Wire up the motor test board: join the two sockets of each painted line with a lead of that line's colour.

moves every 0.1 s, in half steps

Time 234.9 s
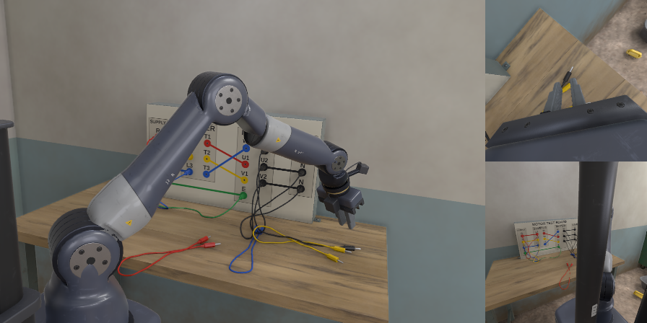C514 R578606500539587530561500420019e489518444

R514506494499536499500
R513508493499536499500
R513510493500536500500
R514512494501536499500
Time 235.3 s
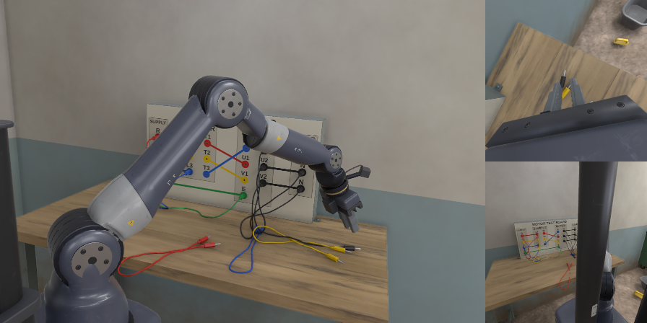C514 R581608499546587518537499407019e489521447

R514514497501536499500
R516516502500536500500
R517522509500536500500
R518530516500534500500
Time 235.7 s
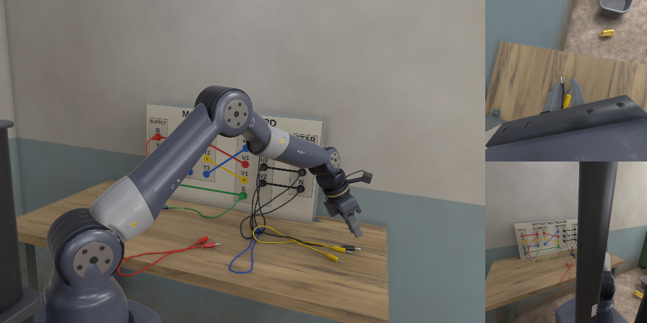C514 R585612499549587505511500401019e492526452

R518536521500528500500
R515540524500522500500
R510538516500512500500
R503534506501504499500
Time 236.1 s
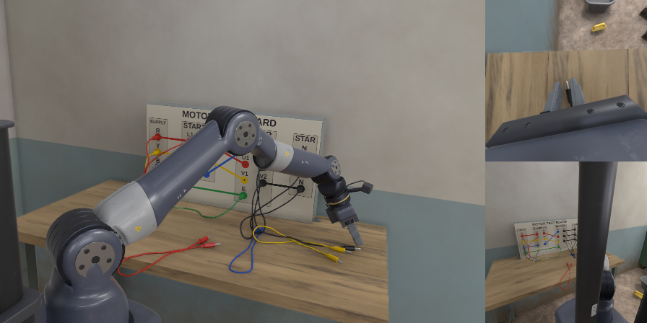C514 R588621504549587496494499400019e497537459

R500524500
R497516500500500500500
R486506500
R475500500
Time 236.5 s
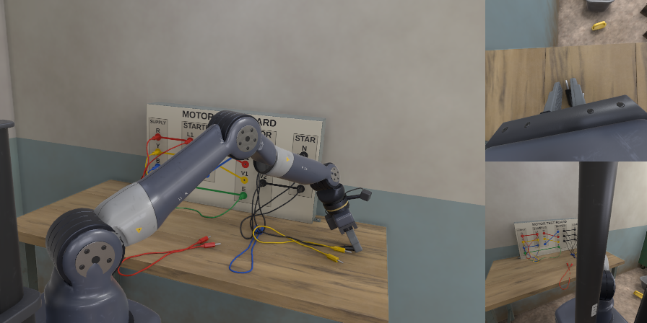C514 R587626504549587496494499400019e497538460

R470496501
R472498500
R483498500
hold
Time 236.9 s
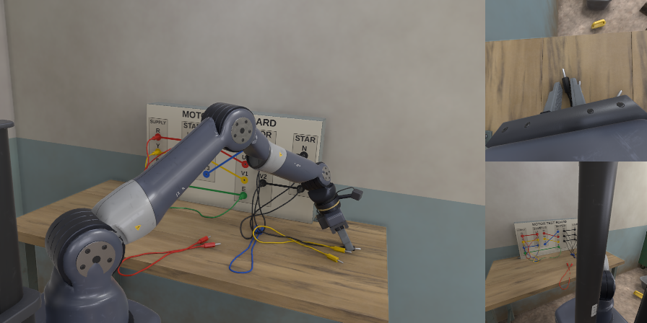C514 R582625504550587496494499400019e494535460

hold
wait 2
R499498499500500500481
hold
hold
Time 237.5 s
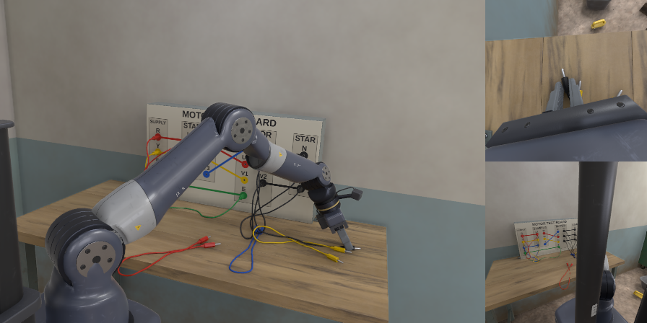C514 R582625505549587496494499400013e494535460

hold
R499494499
R499486499
R497472494500498500500
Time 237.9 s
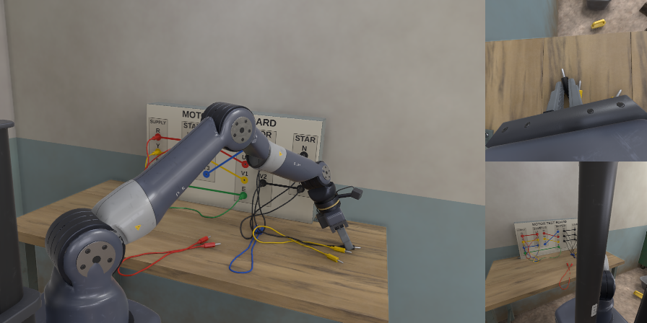C514 R582624505549587496494499400012e494534460

R493456487500496500500
R487442479500492500500
R480432472500486500500
R475426463500480500500
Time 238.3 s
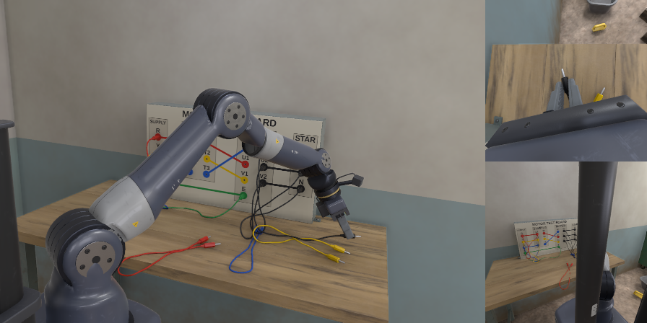C514 R580613501550587500501499400012e489525454

R469430454500474500500
R464436454500468500500
R462444459500464500500
R464448471501464501500
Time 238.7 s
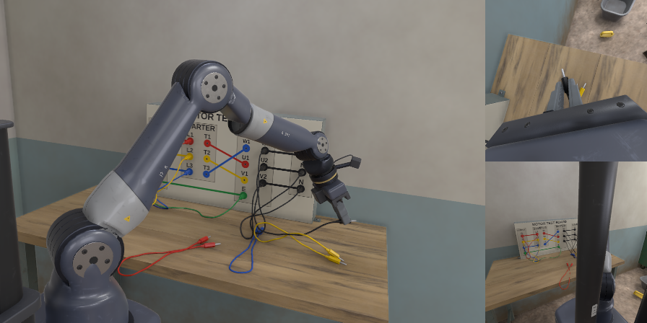C514 R572599492549587511524499403012e480511443

R466446491500464500500
R469442514499464501500
R471438534499464501500
R474432553500464500500
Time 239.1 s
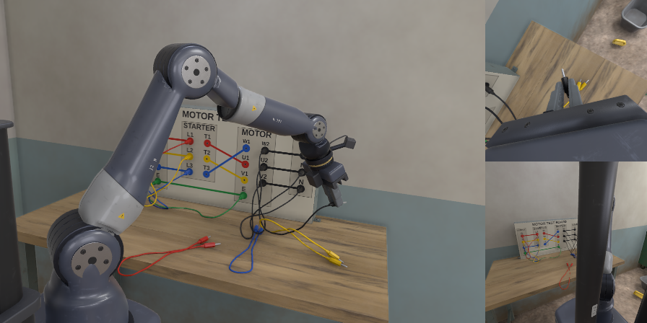C514 R566587494543587524549500413012e473506437

R474428568500464500500
R474430573500464500500
R474434573500464500500
R474440576501462501500
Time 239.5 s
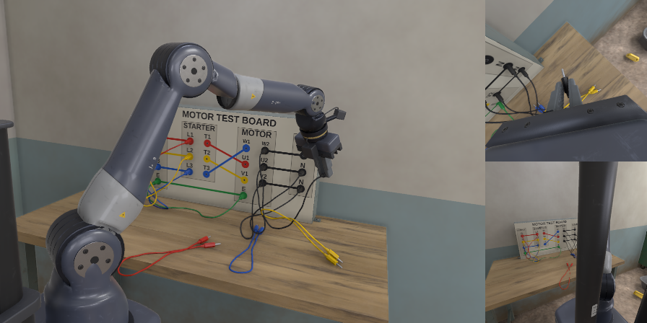C514 R560571509535587534570499429012e472506440

R474446573501462501500
R475452572500464500500
R477462568500466500500
R478472561500468500500
